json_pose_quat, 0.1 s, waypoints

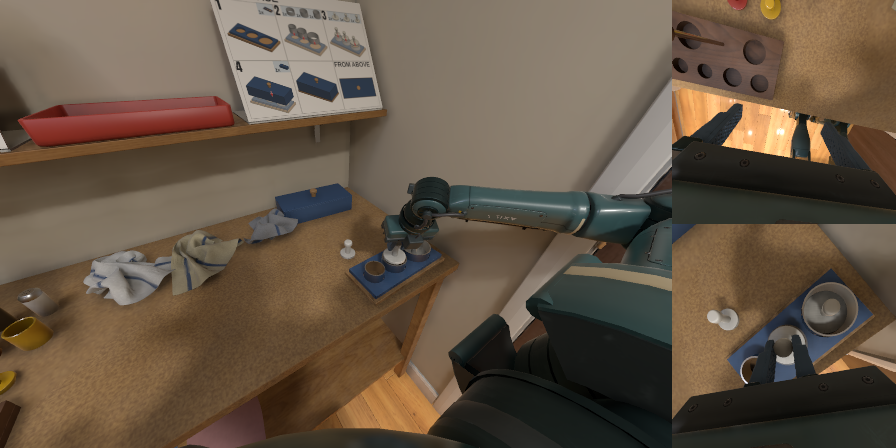R 401 -416 131, 39 -17 -90, -43 -90 -1, 23. L 388 319 258, 0 0 -100, 0 -100 0, 110. Base. Head -32 36. Camera 104 -46 519, 69 -43 -58, -52 -85 0
{"right": {"position": [0.401, -0.416, 0.131], "rotation": [0.043, 0.952, -0.216, 0.214], "gripper": 0.023}, "left": {"position": [0.388, 0.319, 0.258], "rotation": [0.000, 1.000, 0.000, 0.000], "gripper": 0.110}, "base": [0.000, 0.000, 0.000], "head": [-0.551, 0.620]}

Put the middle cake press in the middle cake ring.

{"right": {"position": [0.401, -0.416, 0.122], "rotation": [0.045, 0.952, -0.215, 0.215], "gripper": 0.020}, "head": [-0.549, 0.621]}
